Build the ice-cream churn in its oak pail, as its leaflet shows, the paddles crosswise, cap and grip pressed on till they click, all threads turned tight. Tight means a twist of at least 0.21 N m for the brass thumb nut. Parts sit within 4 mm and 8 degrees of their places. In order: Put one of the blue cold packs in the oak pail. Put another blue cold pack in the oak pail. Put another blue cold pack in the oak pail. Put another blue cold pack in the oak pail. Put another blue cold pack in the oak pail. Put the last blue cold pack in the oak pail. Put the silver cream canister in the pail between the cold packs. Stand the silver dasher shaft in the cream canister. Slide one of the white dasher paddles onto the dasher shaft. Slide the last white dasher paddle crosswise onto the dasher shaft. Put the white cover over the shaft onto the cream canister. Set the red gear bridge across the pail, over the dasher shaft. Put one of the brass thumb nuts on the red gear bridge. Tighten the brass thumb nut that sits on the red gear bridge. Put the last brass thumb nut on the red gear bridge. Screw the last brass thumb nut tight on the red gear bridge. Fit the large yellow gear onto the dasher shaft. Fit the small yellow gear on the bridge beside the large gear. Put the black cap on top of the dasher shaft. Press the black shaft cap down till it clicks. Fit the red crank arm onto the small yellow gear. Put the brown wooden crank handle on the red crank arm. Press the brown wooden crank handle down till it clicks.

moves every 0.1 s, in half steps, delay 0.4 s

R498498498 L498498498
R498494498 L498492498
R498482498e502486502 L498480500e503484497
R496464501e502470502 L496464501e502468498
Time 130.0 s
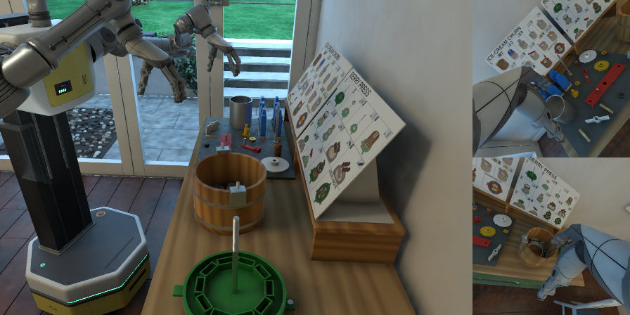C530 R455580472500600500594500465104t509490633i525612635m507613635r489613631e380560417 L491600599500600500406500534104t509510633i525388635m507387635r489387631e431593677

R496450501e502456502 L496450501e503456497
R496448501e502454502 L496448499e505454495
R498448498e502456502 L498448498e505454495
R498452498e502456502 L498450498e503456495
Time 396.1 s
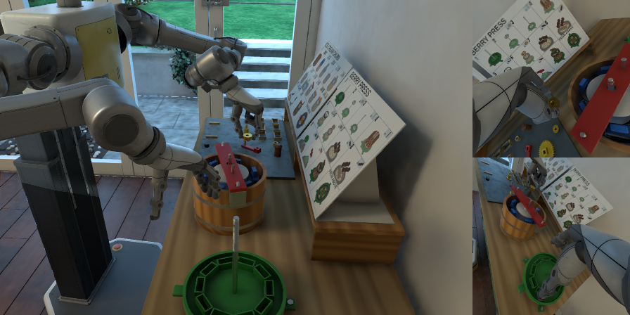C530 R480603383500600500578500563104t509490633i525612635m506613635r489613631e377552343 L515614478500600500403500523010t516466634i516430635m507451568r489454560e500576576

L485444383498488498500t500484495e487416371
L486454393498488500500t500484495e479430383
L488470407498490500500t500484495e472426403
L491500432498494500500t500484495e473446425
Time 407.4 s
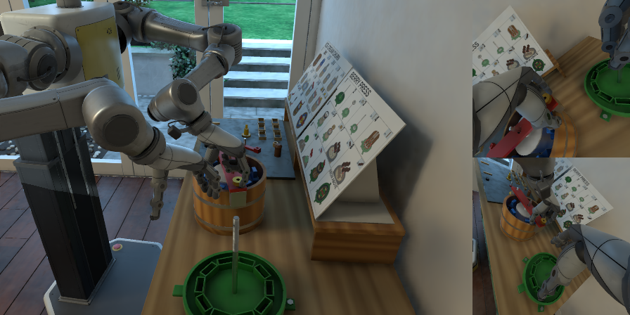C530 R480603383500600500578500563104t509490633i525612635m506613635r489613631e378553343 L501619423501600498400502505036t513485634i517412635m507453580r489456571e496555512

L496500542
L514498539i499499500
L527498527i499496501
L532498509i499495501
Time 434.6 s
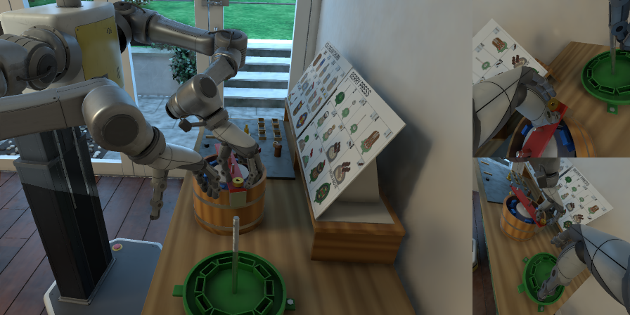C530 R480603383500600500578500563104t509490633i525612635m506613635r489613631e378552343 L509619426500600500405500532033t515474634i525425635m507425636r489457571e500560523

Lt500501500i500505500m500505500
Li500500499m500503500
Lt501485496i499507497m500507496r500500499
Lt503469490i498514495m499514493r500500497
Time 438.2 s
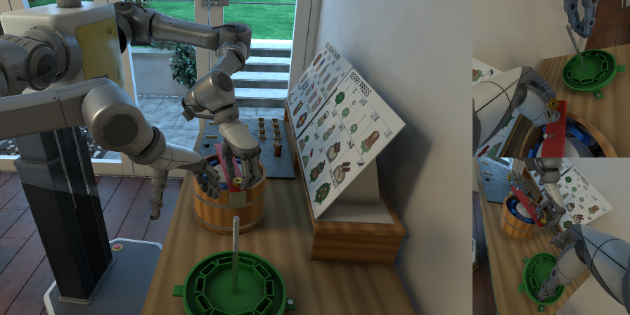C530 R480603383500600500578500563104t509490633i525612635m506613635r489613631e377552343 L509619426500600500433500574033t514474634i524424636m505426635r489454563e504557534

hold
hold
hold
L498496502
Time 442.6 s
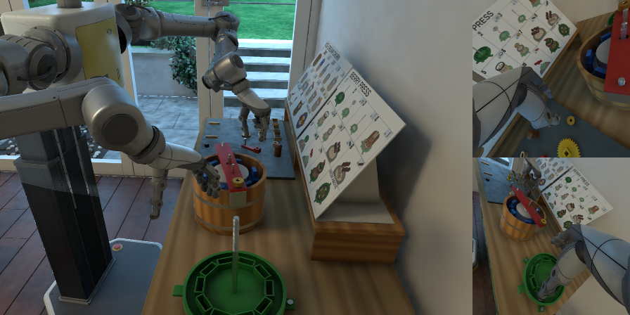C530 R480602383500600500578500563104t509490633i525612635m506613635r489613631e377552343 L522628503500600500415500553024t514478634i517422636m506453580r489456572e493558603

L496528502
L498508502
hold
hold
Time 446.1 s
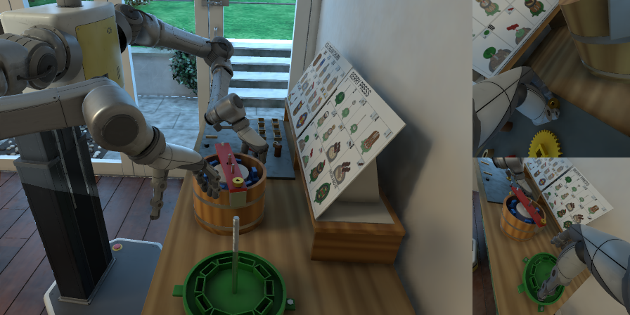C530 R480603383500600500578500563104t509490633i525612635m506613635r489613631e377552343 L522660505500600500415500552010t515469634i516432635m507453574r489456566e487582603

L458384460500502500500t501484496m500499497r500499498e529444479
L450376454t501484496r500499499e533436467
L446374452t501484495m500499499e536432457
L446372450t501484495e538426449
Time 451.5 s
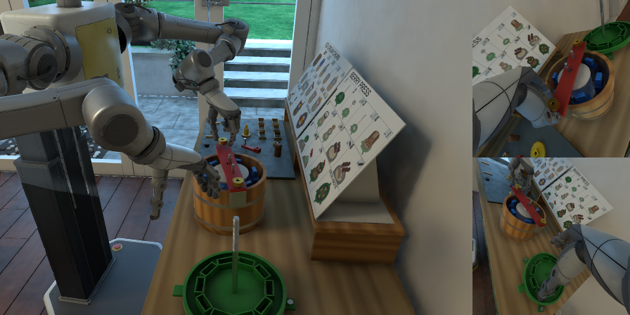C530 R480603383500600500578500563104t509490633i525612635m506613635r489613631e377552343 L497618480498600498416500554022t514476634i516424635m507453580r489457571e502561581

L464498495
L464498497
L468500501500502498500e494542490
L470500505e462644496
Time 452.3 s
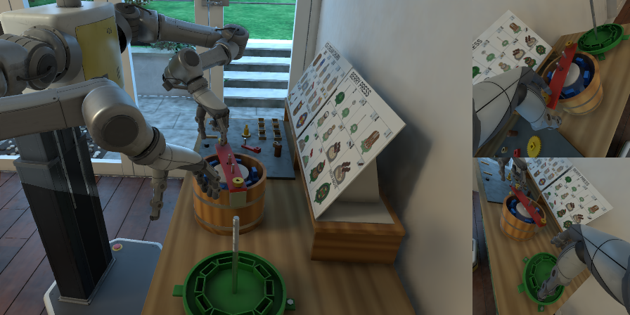C530 R480603382500600500578500563104t509490633i525612635m506613635r489613631e377552343 L488618480500600498417501555036t513484634i516412636m507453580r489457571e502566578

L511506538i498499500e415586477
L525504533e458536498
L537504521e488510508
L538502505i498492500
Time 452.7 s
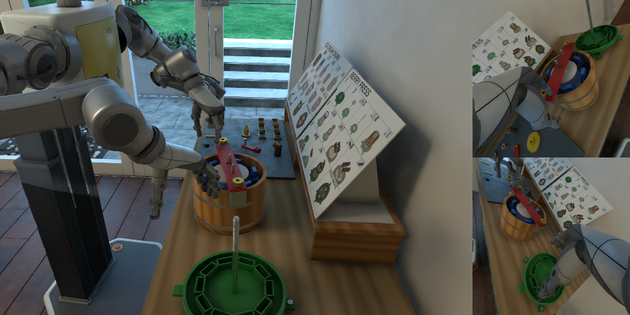C530 R480603383500600500578500563104t509490633i525612635m506613635r489613631e377552343 L485617483498600497417500556035t513484634i518414636m507453580r489457571e479613573

L533502487i498490500
L517500473i499490500
L501498466
L487496469
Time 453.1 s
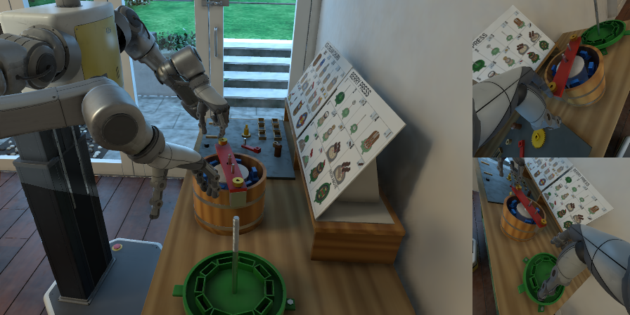C530 R480602383500600500578500563104t509490633i525612635m506613635r489613631e378551343 L490618489498600498416500554032t513484634i516420635m507453580r489457571e467625571

L477496475i501501500
L470496487i502503500
L466498501i502505500
L471500515i501505500
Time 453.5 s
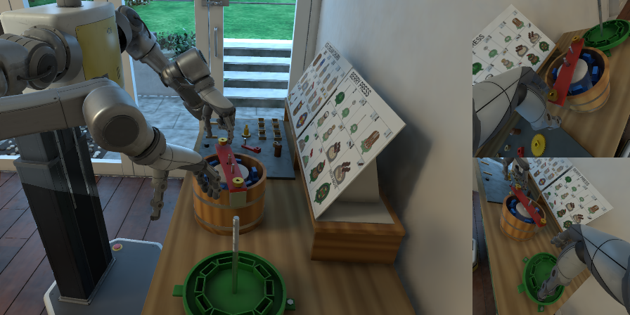C530 R480603382500600500578500563104t509490633i525612635m506613635r489613631e378552343 L493618483498600498416499554038t513484634i515409635m507453580r489457571e469624567

L479500529i501508500
L491500538i500509500
L508500542i498510499
L525502539i495510499
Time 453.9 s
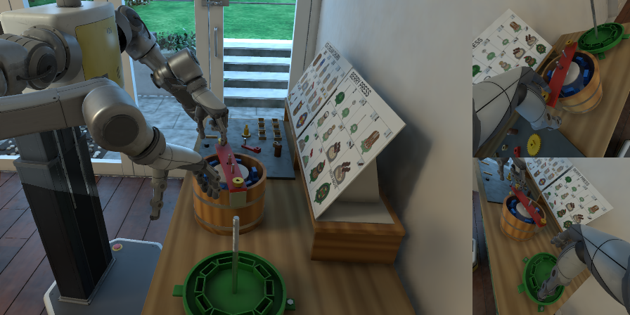C530 R480603382500600500578500563104t509490633i525612635m506613635r489613631e378551343 L487618481499600498416500554039t513484634i517407635m507453580r489457571e469625563

L539502528
L538502505i497497500
L531502487i497494501
L515500475i498492501
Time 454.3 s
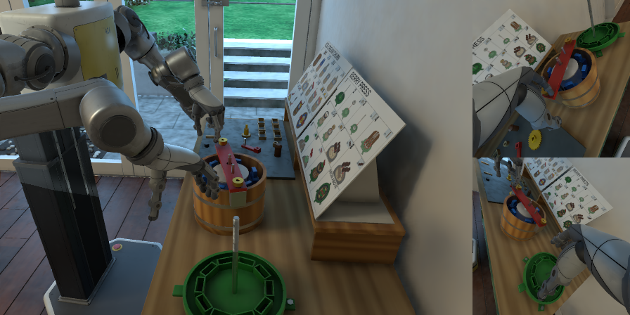C530 R480603382500600500578500563104t509490633i525612635m506613635r489613631e378551343 L486618487499600498417500555032t513485634i519419635m507453580r489457571e467626568

L501498468i499493501
L485496467i500494500
L473496471i501499500
L467496483i502502500
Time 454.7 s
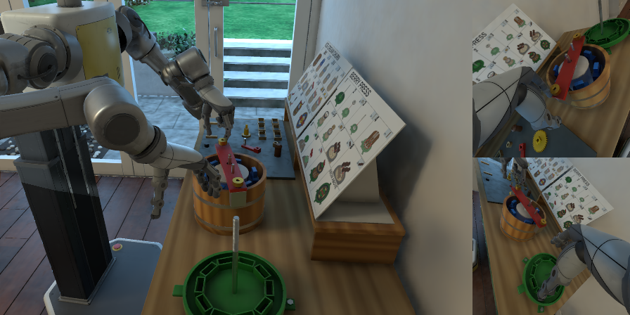C530 R481603383500600500578500563104t509490633i525612635m506613635r489613631e378551343 L493619487498600498416500554032t513484634i515419635m507453580r489457571e468624570

L466498499i503505501
L469500517i502507500
L479500531i501507500
L492500540i500508500
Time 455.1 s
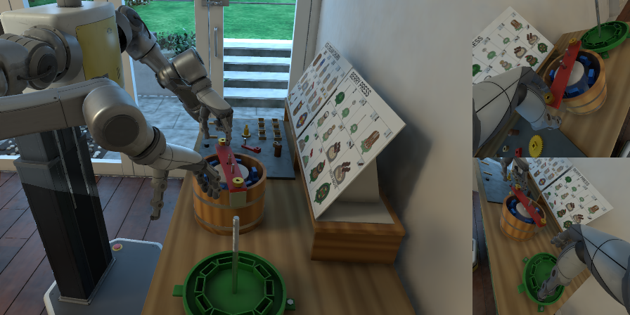C530 R480603383500600500578500563104t509490633i525612635m506613635r489613631e378552343 L490618481499600498416500554038t513484634i514408635m507453580r489457571e469624564

L508500542i499508500e498496540
L525502537i496504499
L535502521i497499500
L536502503i497495500
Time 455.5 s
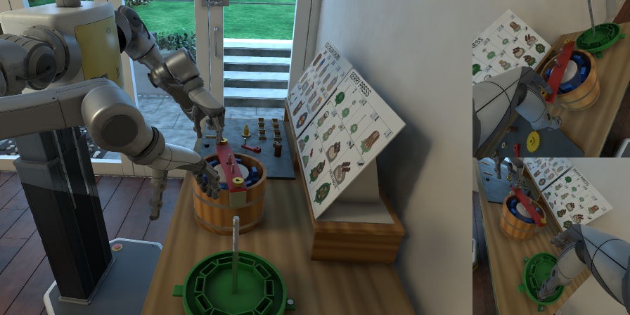C530 R480603382500600500578500563104t509490633i525612635m506613635r489613631e378551343 L485618483499600498416500555037t513484634i519411636m507453580r489457571e467626564

L531500487i498493501
L517500475i498491501
L503498468i499490500
L487498467i501492500
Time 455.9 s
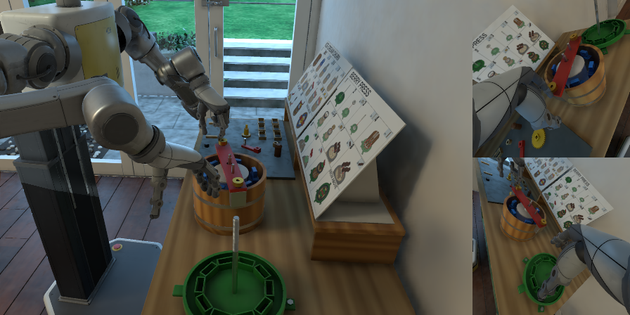C530 R480602383500600500578500563104t509490633i525612635m506613635r489613631e378551343 L490619489499600498416500554031t513484634i517422635m507453580r489457571e467625571

L473498471
L473496481i502502500
Li502505500
L496498502i501505500
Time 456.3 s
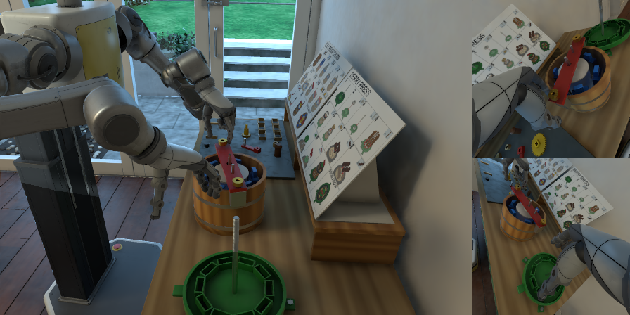C530 R481603383500600500578500563104t509490633i525612635m506613635r489613631e378552343 L493619484498600498416500554036t513484634i514411635m507453580r489457571e469624568

Li501505500
Li501506500
Li500506500
Li500506500
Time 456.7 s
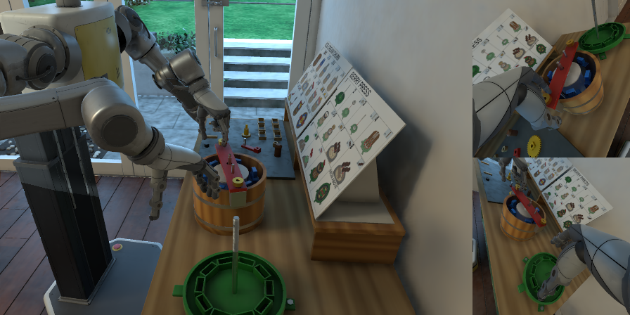C530 R480603382500600500578500563104t509490633i525612635m506613635r489613631e377551343 L489618480499600498416500554037t513484634i516409635m507453580r489457571e469624563

Li500507500
Li500507500
Le510492506
Li499507500e539464530
L498498504e564432549
Le576412555
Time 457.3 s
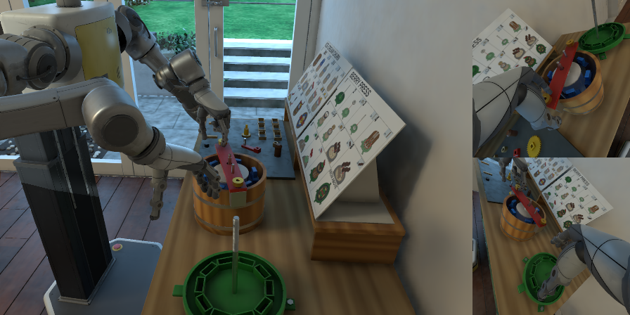C530 R480603383500600500578500563104t509490633i525612635m506613635r489613631e378551343 L489619480499600498416500554036t513484634i517412636m507453580r489457571e469624563

Li499505499e574402549
Le570394543
Li499504499e563390534
Le557384528
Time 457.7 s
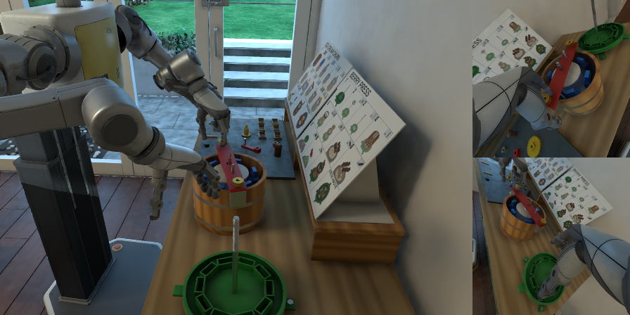C530 R480603383500600500578500563104t509490633i525612635m506613635r489613631e378551343 L489619480499600498416500554035t513484634i517414636m507453580r489457571e476617568

Le551382520
Le548374512
Le540376504
Li499503500e532378495
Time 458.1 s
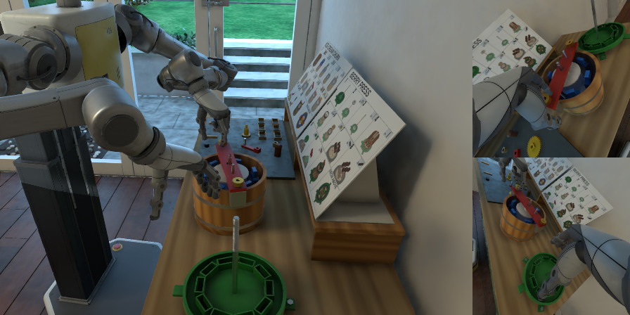C530 R480603383500600500578500563104t509490633i525612635m506613635r489613631e378551343 L489619480499600498416500554034t513484634i516415635m507453580r489457571e490596577

Le526376489
Le519380477
Le513382472
L490498510e507414476
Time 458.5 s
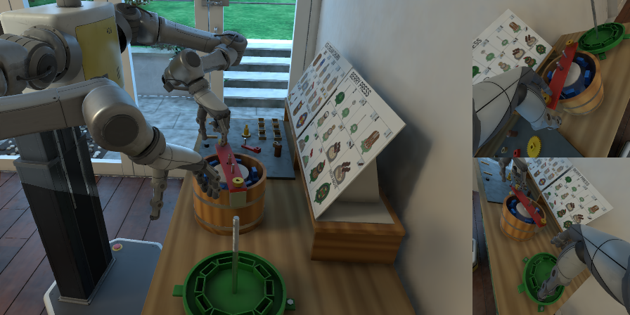C530 R480603383500600500578500563104t509490633i525612635m506613635r489613631e377551343 L489619480499600498416500554034t513484634i516415635m507453580r489457571e500572579

L476500511500500500500e504386454
L472500511498502500500e488320405
L483498521500500500500e463280376
L493496530e450324392
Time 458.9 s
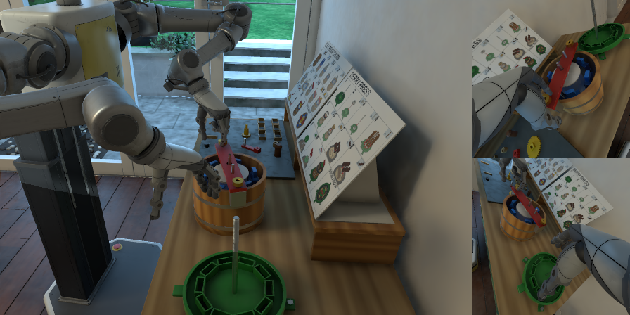C530 R480603383500600500578500563104t509490633i525612635m506613635r489613631e378551343 L489619480499600498416500554035t513484634i516414636m507453580r489457571e504548575

L503496534504496502500i500499500e460396442
L512498539i499497500e480456497
L527500535i499496500e495492532
L535502523i499494500e504512544
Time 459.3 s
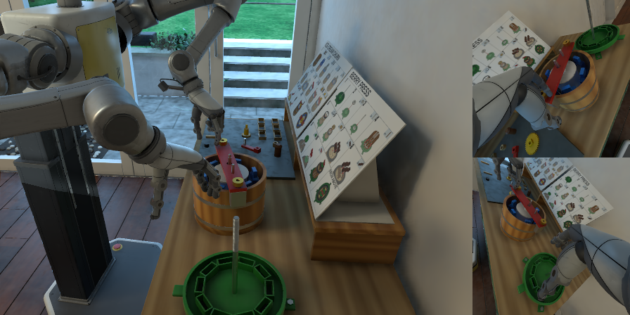C530 R480603383500600500578500563104t509490633i525612635m506613635r489613631e378551343 L485619483500600497417502555033t513484634i516418635m507453580r489457571e502516558

L536502503i499492500e508522538
L529500485500500500500i499491500e507518516
L515500473i499491500
L501498466i500494500
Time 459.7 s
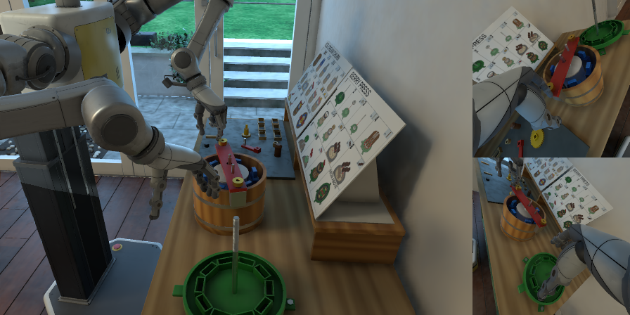C530 R480602383500600500578500563104t509490633i525612635m506613635r489613631e378551343 L488619489499600498416500554032t513484634i516420635m507453580r489457571e497504555

L487498469
L477496475i502501500
L470496487i502503500
L466498501i502505501e499502478
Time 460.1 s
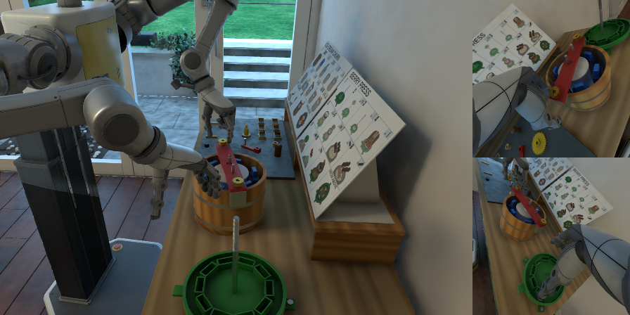C530 R481603383500600500578500563104t509490633i525612635m506613635r489613631e378551343 L493619485498600498416500554037t513484634i514410635m507453580r489457571e498507559

L471500515i501505501
L479500529i500507500e494490498
L491500538i499507500e490478502
L506500542i498508500e491482518
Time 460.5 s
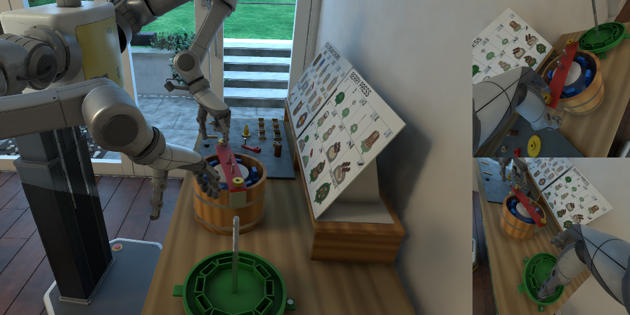C530 R480603383500600500578500563104t509490633i525612635m506613635r489613631e377551343 L489619481499600498416500554038t513484634i516408635m507453580r489457571e499507552

L524502539i497506500e499498538
L537502525i497499500e504512546
L540502506i497496500e505516532
L533500487i497493500
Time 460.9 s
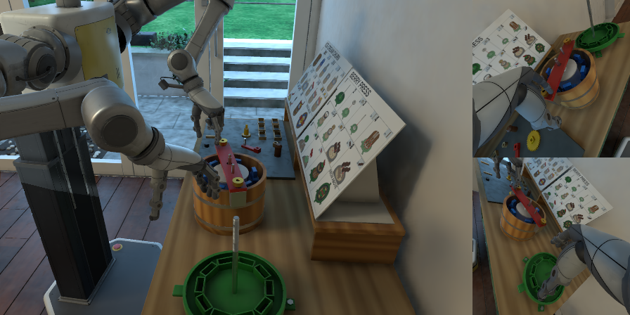C530 R480603382500600500578500563104t509490633i525612635m506613635r489613631e377551343 L485619485499600498417500555035t513484634i520415636m507453580r489457571e498505551

L517500475i498491500
L501498466i499491500
L487496465i500493500
L475496471
